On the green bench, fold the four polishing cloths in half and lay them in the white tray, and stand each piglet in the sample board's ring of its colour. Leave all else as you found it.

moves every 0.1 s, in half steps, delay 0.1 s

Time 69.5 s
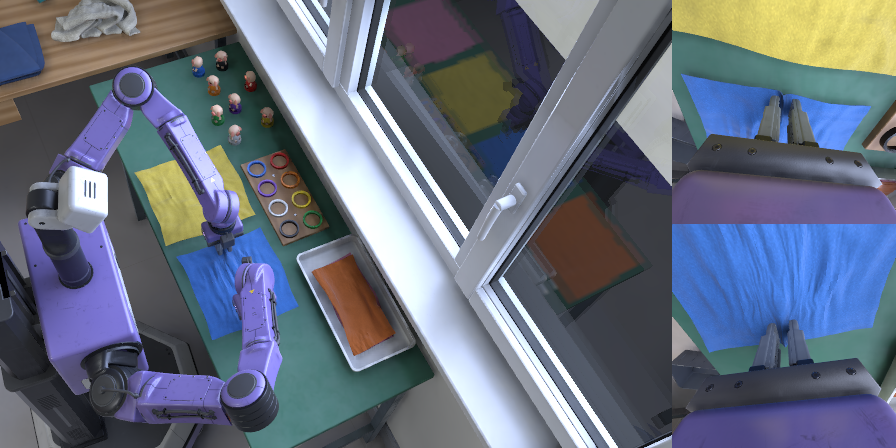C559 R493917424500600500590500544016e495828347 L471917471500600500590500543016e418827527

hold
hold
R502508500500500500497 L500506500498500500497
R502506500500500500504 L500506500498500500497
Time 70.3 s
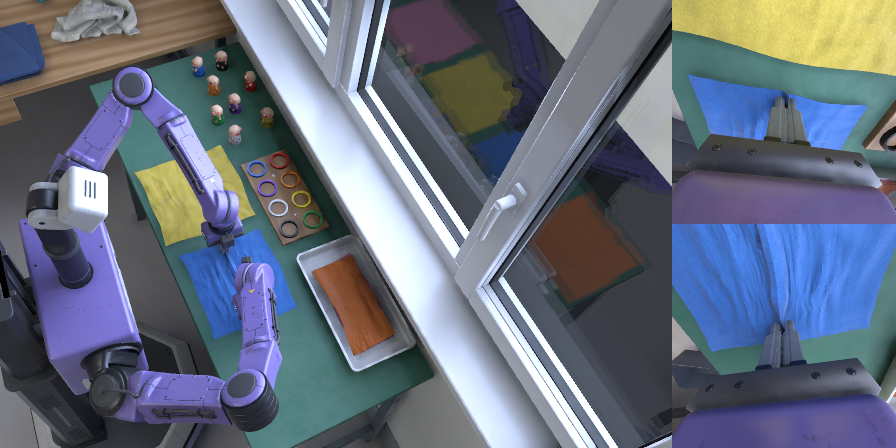C559 R493917424501600500590500544002e495828347 L471917471500600500590500543002e418827527

hold
hold
hold
hold
hold
hold
L501508502
hold
L502506500
hold
hold
hold
hold
hold
hold
hold
hold
hold
hold
hold
L501508502
hold
L502506500
hold
R502508500
hold
R502506500
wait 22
L501508502
hold
hold
R504502501 L502502500
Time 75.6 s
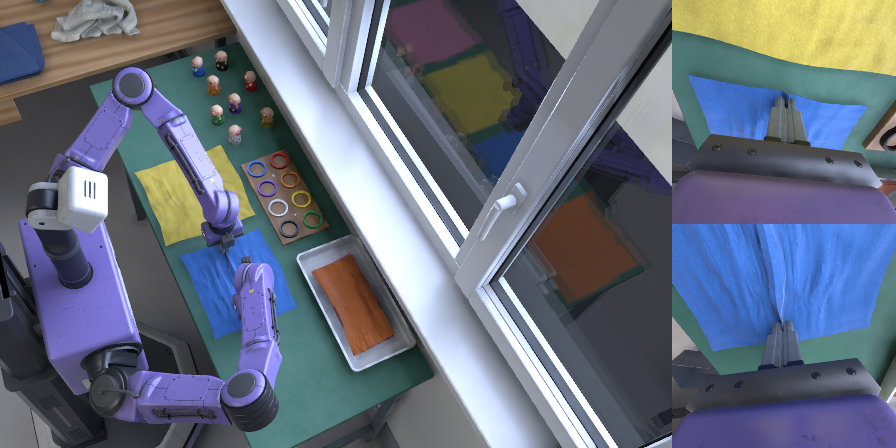C559 R493917424501600500590499544002e495828347 L471917471500600500590500543002e418827527

R504494501501500502500 L502496500
R502484500 L502484500
R502472500 L500470500498500500500
R498456500500502500500 L498456500
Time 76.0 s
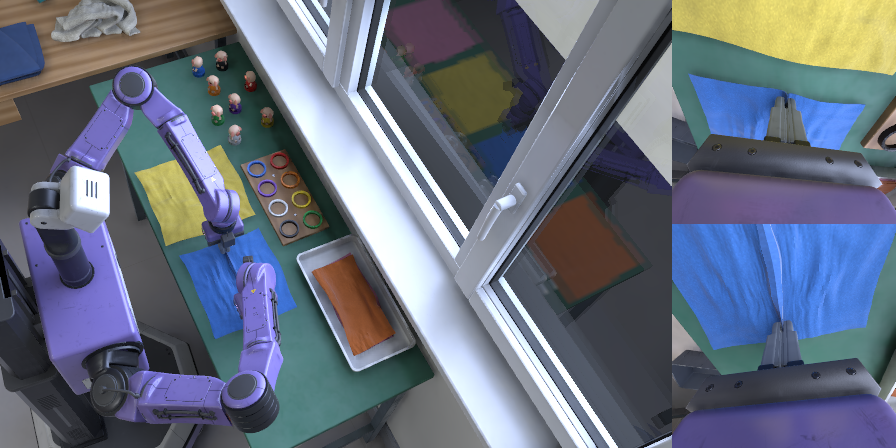C559 R494915424500600500590500544002e495828346 L471915471500600500590500543002e418826527

R500446500 L498446501
R500438500 L500438502
R500434500 L502434500e478480499
R500428500 L500428500e476478498
